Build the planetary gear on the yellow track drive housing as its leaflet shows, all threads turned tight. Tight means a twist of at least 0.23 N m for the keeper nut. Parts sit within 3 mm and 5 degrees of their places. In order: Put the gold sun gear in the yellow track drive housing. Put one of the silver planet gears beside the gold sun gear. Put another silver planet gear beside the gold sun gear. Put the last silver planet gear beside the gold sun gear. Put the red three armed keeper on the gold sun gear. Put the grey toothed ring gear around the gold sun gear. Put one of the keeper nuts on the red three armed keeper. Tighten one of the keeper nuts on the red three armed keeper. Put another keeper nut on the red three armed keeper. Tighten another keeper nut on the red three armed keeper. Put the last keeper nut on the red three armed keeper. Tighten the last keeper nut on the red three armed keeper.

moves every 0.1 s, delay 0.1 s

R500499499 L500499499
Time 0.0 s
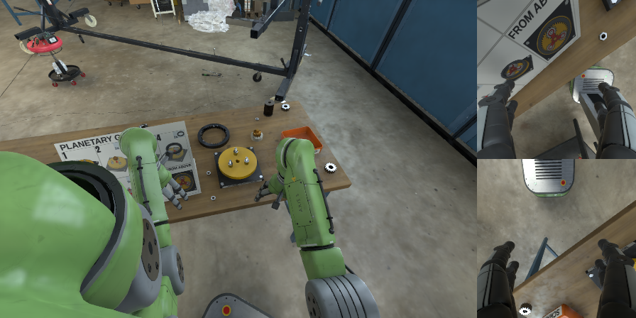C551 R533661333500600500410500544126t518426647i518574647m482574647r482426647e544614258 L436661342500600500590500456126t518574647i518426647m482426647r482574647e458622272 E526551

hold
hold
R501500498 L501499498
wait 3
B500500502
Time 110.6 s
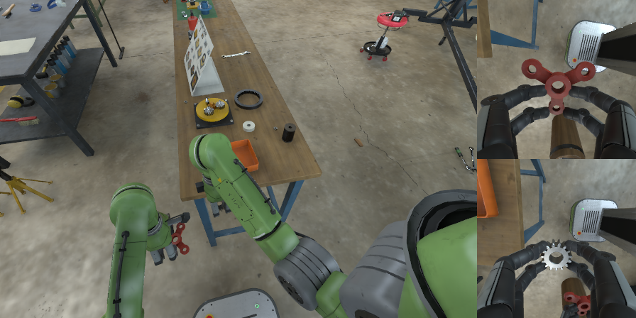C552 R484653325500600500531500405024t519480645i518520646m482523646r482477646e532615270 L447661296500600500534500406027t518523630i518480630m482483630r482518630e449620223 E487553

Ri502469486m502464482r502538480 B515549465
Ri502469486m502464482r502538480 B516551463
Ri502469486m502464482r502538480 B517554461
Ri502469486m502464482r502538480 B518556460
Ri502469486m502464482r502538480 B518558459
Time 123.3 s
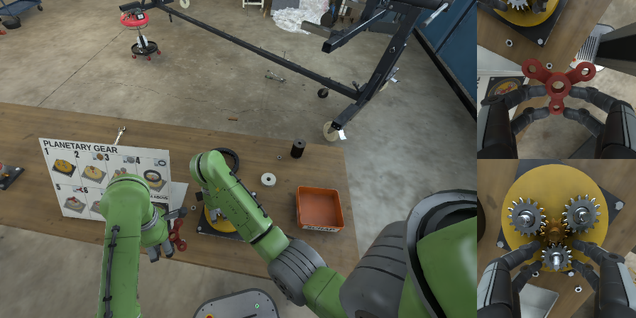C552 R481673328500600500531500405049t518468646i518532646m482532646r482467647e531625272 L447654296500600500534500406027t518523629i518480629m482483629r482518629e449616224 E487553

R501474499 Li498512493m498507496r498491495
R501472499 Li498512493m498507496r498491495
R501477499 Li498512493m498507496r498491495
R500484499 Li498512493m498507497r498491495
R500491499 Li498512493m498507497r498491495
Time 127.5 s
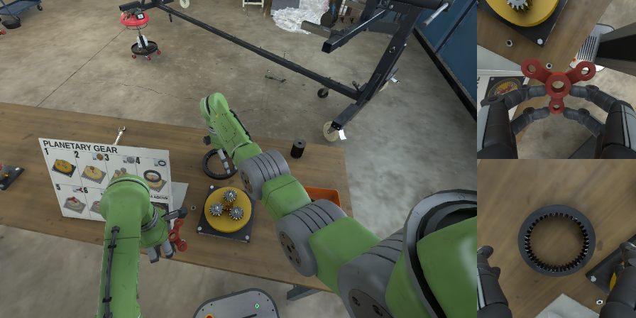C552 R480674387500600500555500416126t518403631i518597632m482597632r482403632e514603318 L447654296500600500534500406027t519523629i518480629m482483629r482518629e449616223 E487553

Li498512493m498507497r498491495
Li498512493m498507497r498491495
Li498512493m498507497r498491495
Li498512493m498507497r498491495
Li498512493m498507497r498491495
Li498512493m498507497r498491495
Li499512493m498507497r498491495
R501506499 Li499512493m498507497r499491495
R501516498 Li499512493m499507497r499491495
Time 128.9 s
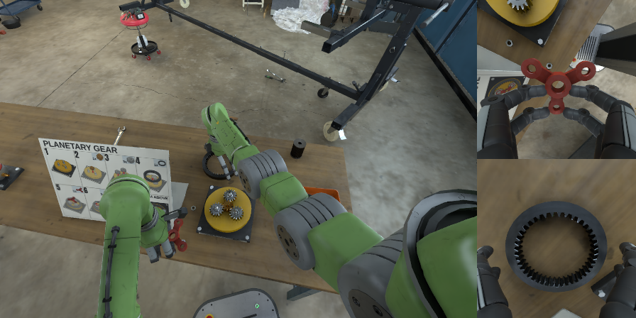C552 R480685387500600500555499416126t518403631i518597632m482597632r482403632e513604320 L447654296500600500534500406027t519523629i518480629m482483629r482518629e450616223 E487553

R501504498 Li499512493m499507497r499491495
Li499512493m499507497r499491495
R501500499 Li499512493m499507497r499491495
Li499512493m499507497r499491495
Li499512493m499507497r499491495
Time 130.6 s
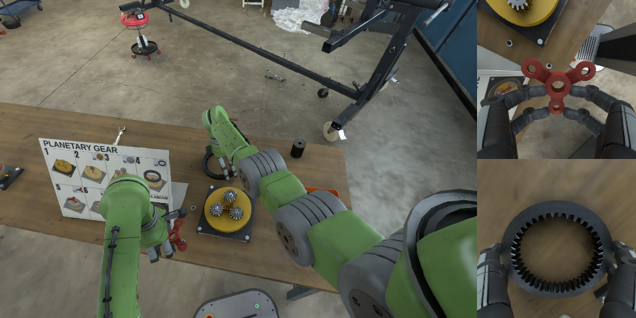C552 R480686387500600500555500416126t519417640i518585639m482584640r482416640e513604320 L447654296500600500534500406027t519523629i518480629m482483629r482518629e449616223 E487553

Ri500456511m500456510r500544510
Rt500527508m500457510
R501494499
R501485499
R500470500
R500456500
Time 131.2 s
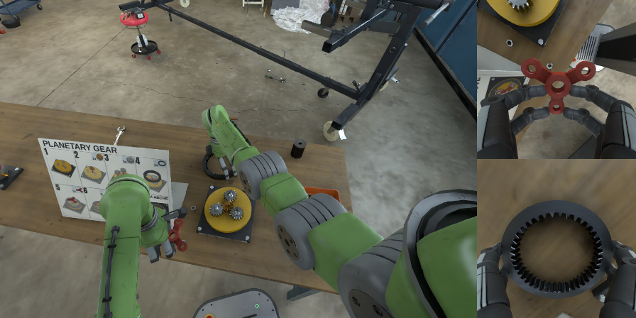C552 R480683386500600499555499416126t519417640i518585639m482584640r482417641e514605317 L447654296500600500534499406027t519523629i518480629m482483629r482518629e450616222 E487553

R500446496
R501447492
R502458488
R503473485
R502483486 L501499499
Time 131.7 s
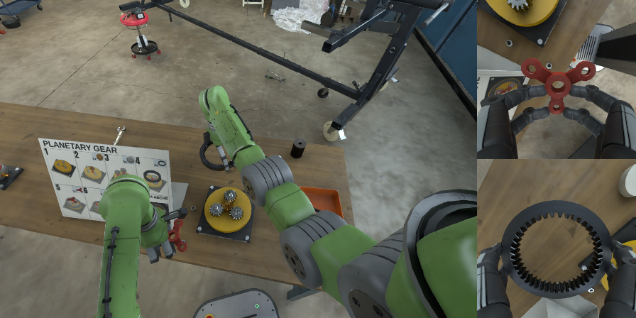C552 R481664383500600500555500416126t519417640i518585639m482584640r482417641e516604314 L447654296500600500534500406027t519523629i518480629m482483629r482518629e450616223 E487553

R501487491
R501491494
R501492496
hold
hold
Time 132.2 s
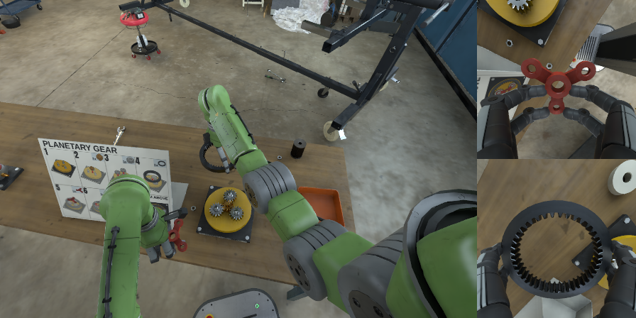C552 R482661379500600500555500416126t519417640i518585639m482584640r482417641e517605310 L447654296500600500534500406027t519523629i518480629m482483629r482518629e450616222 E487553

hold
Rt499527508m500458510r500541509
hold
R502495491
R504495480
R506495467500499500500e509511475 Le500501502
R507495458500498500500
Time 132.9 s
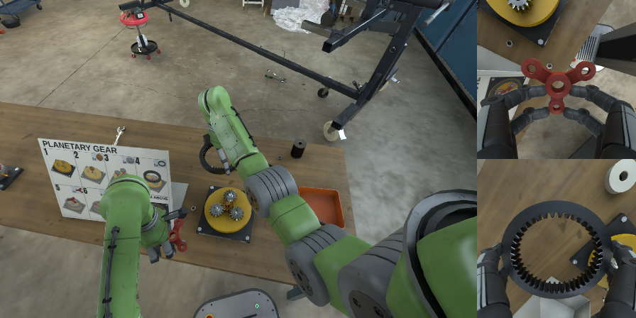C552 R482661375500600500555500416126t519417640i518585639m482584640r482417641e518607307 L447654295500600500534499406027t519523629i518480629m482483629r482518629e450616222 E487553

R508496452500498500500
R509498449499498500500
R509497449499498499500
R509497450499498499500
R509499452
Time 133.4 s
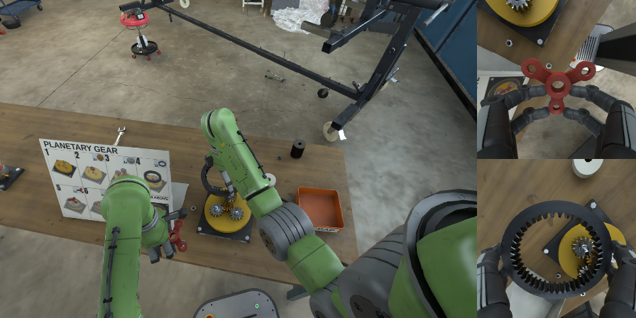C552 R486661353499600501558501418126t519417640i518585639m482584640r482417641e526616287 L447654296500600500534500406027t519523629i518480629m482483629r482518629e449617223 E487553

R509502455498498499500
R506506464e514505474
R504510475e510506482
R502511486e506506490
R501508495e502503496
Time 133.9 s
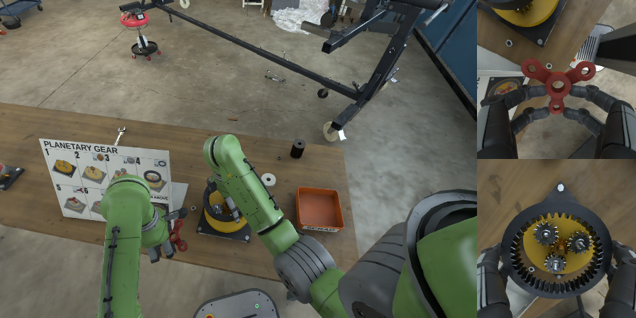C552 R490665332500600500560500420126t519417640i518585639m482584640r482418641e534621271 L447654296500600500534500406027t519523629i518480629m482483629r482518629e449617224 E487553

R500503499500500500500t499528508i501456510m501459510e501500499
R501500499e501500499
hold
hold
hold
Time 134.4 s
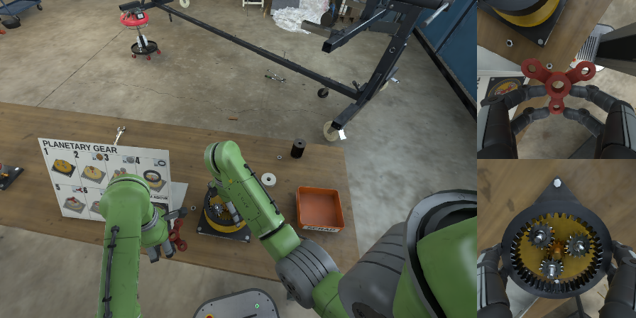C552 R490668332500600500560500420126t518417640i518585639m482584640r482417641e534621270 L447653296500600500534500406027t519523629i518480629m482483629r482518629e449616223 E487553

hold
hold
R500501499
R500506499
R500508498500499500500
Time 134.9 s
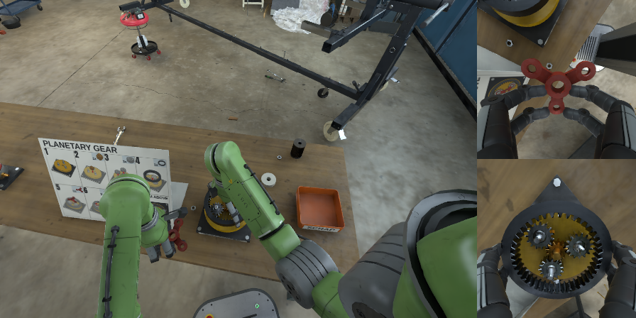C552 R490670332500600500560500420126t518417640i518584639m482584640r482417641e534622270 L447654296500600500534500406027t519523629i518480629m482483629r482518629e449616223 E487553

R500507499
R500505499
R500504499
R500502499t499529509m501460510r501540510
R501500498
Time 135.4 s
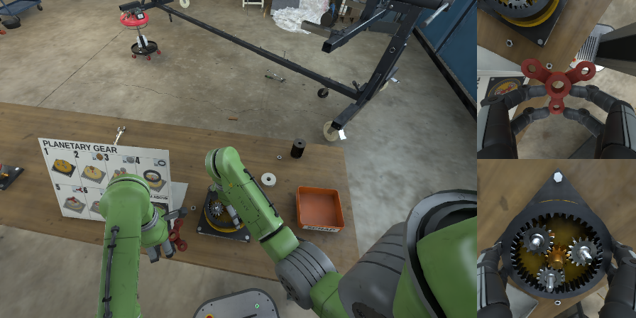C552 R490674332500600500560500420126t518417640i518584639m482584640r482417641e534624270 L447653296500600500534500406027t519523629i518480629m482483629r482518629e449616223 E487553

hold
hold
R500496499
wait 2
Lt499493496i501511494m501507497
R501501499t500522507i500468510m500470509r500529509
Rt500507503i500490505m500490504r500510504
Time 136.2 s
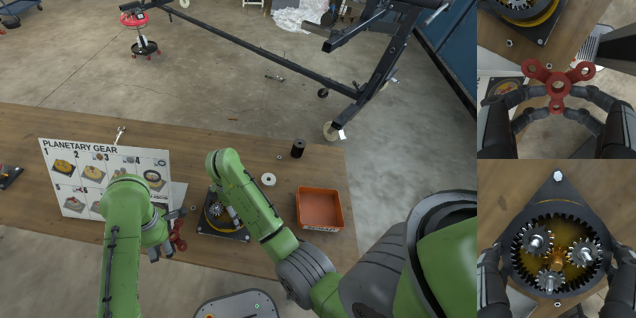C552 R490675332500600500560500420126t518417640i518585639m482584640r482417641e534624270 L447654296500600500534500406027t519523629i518480629m482483629r482518629e449616223 E487553

R501500498t500499500i500500501m500500501r500499500
Rt500498499i500501499m500501499r500499499
Rt500499499i500501499m500501499r500499499
Rt500499498i500501498m500501498r500499498
Rt500494495i500506496m500505496r500494496
Rt500489492i500511494m500510494r500489494
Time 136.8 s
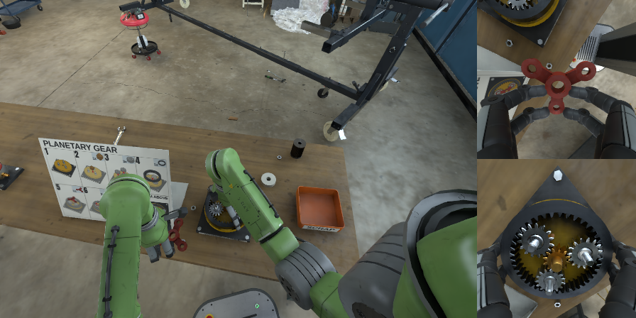C552 R490675332500600500560500420126t519414638i518588637m482587638r482414638e534624270 L447654296500600500534500406027t518523629i518480629m482483629r482518629e449617224 E487553

Rt500492494i500509495m500508495r500490494
Rt500496498i500503498m500504498r500496497
Rt500500501i500497501r500501500
Rt500501501r500501500
hold
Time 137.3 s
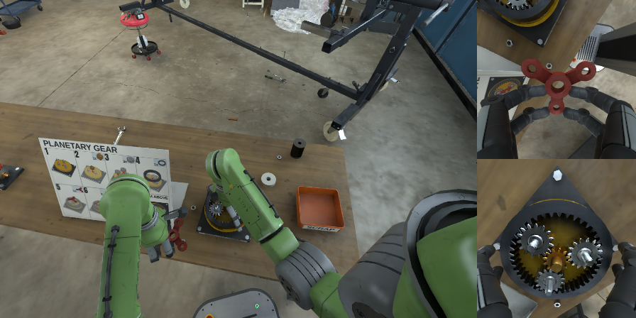C552 R490675332500600500560500420126t519406633i518593634m482595633r482407634e534624270 L447654296500600500534500406027t518523629i518480629m482483629r482518629e449617224 E487553

hold
hold
R500499499r500498499
hold
R500499499
R500499499
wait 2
R501487499
R501473499
R505460502500502500500
R512455506500505500500 L502499500
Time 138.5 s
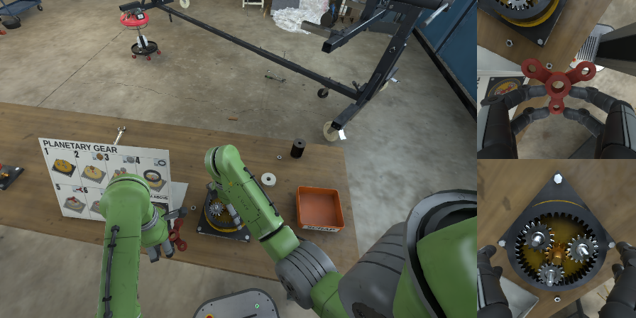C552 R490670332500600500560500420126t519406633i518593634m482595633r482406633e534622271 L447654296500600500534500406027t518523629i518480629m482483629r482518629e449616224 E487553

R524461514500509500500 L510501508
R535473522499513500500 L520503517
R544486527499516500500 L531506526500499500500
R547494530500518499500 L538508533
R547499530500518499500 L541509536501499500500t500494498i500512494
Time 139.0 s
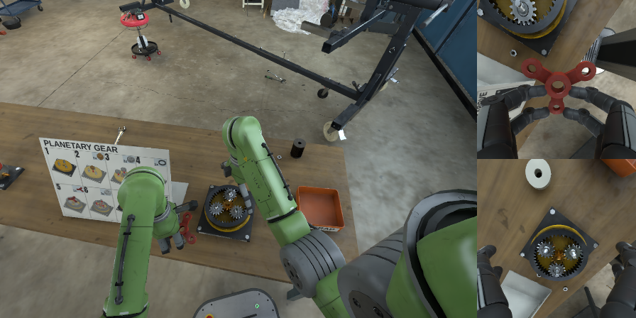C552 R506654342499600500542500409126t519406633i518593634m482595633r482406633e537613276 L457656305500600499535499406027t518522629i518480629m482483629r482518629e449617235 E487553

R547500529500518499500e504498510 L542508537e511506540
R547499528501518499500e509499519 L542508536501499499500e507504524
R547499528501517500500 L540509534
R547498529501517500500 L534509530501499499500
R547499529500518499500 L527509524
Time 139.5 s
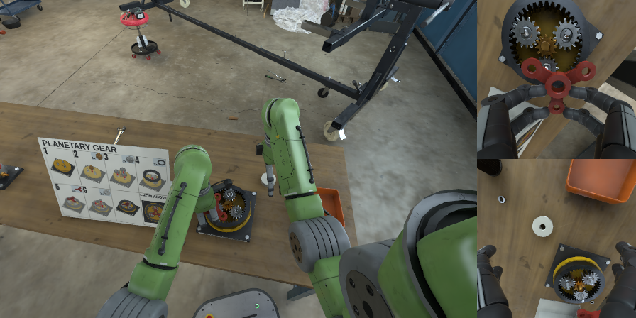C552 R528653356499600500514500401126t519406633i518593634m482595633r482406633e540612283 L476660322500600499536499407026t518522629i518480629m482483629r482518629e454616251 E487553

R546499529500518499500 L516509514
R545499528501517499500 L508508506
R545499527501517499500 L502506501
R543499526501517499500 L499502499
R537500522501515499500
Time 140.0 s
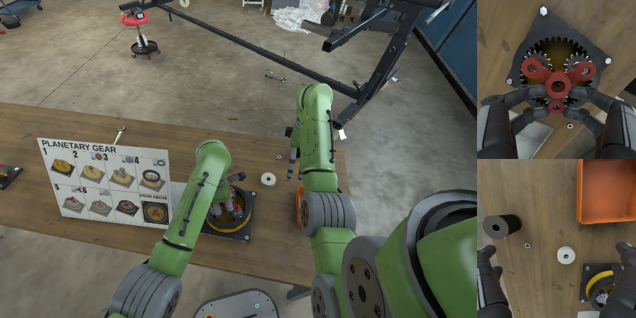C552 R555653373499600499478498402126t519406633i518593634m482595633r482406633e550609301 L484665329500600500537500407027t518522629i518480629m482483629r482518629e458617258 E487553

R529501518502511499500
R517503511502507499500
R508503505501504499500
R502503501 L499499498
R500502499
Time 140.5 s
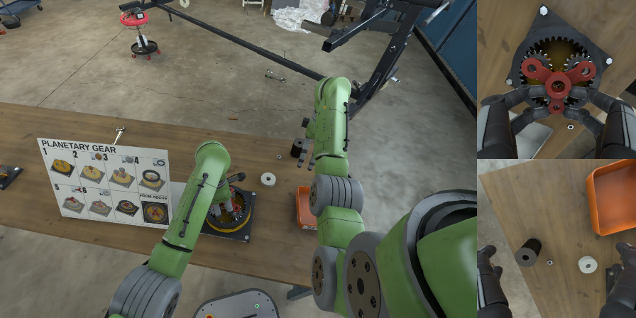C552 R566655380500600499464499407126t519406633i518593634m482595633r482406633e553609306 L483666329500600500537500407027t518522629i518480629m482483629r482518629e458617257 E487553

hold
hold
hold
hold
R498499499 L499499499
R497499498 L498499499
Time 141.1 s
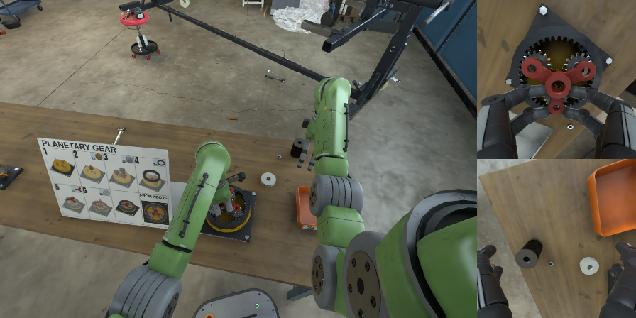C552 R566656381500600500464500407126t519406633i518593634m482595633r482406633e553609306 L483666329500600500537500407027t518522629i518480629m482483629r482518629e458617257 E487553

hold
hold
hold
L499503499500499500500
L498507499
L498509499
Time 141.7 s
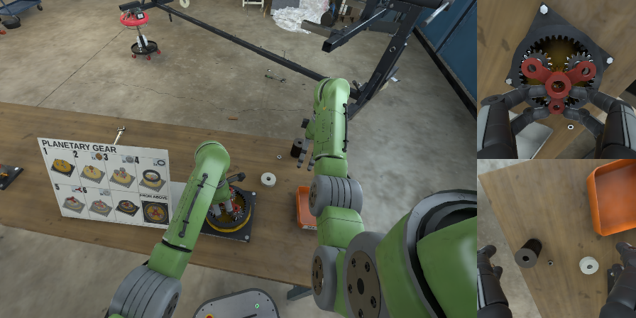C552 R566656381500600500464500407126t519406633i518593634m482595633r482406633e553609306 L483667329500600500537500407027t518522629i518480629m482483629r482518629e458618257 E487553

L498509499
L499508498
L498507498
L498505498
L498502499
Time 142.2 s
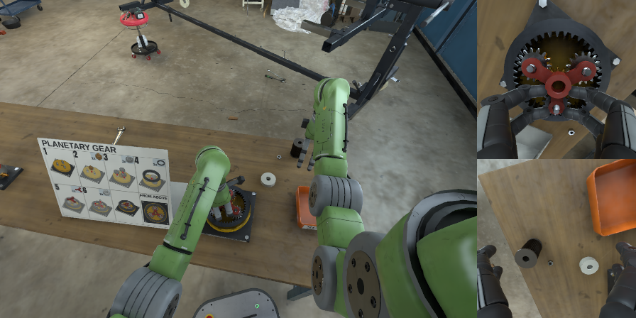C552 R565656381500600500464500407126t519406633i518593634m482595633r482406633e553609306 L483671329500600500537500407026t518523629i518480629m482483629r482518629e457620257 E487553

hold
hold
hold
L499502498t500497498i500506497m500504498r500495498
Lt500499500i500501500m500501500r500499500
Lt500501500i500499500m500499500r500501500
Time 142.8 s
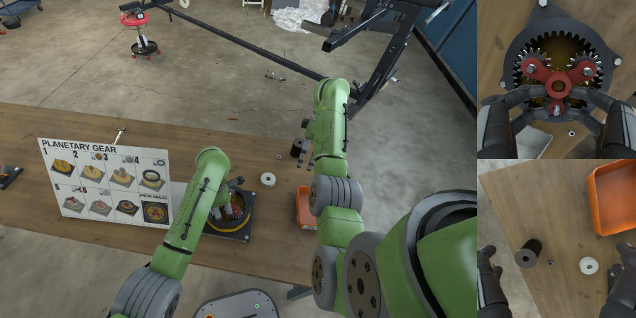C552 R565656381500600500464500407126t519406633i518593634m482595633r482406633e553609306 L483672329500600500537500407027t518523629i518481629m482482629r482518629e457620257 E487553

Lt500502500i500498500m500498501r500502501
Lt500503500i500497500m500497501r500503501
L499500499t500503500i500497500m500496501r500504501
Lt500506501i500493501m500490501r500508501
Lt500504501r500508501
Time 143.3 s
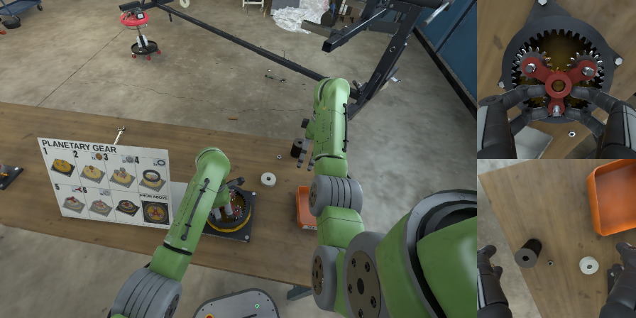C552 R566656381500600500464500407126t519406633i518593634m482595633r482406633e553609306 L483672329500600500537500407033t518526630i518477630m482479630r482521630e457620257 E487553

hold
Lt501500500
hold
Li500499500r500501500
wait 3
Rt500501501i500500501m500499501r500501501
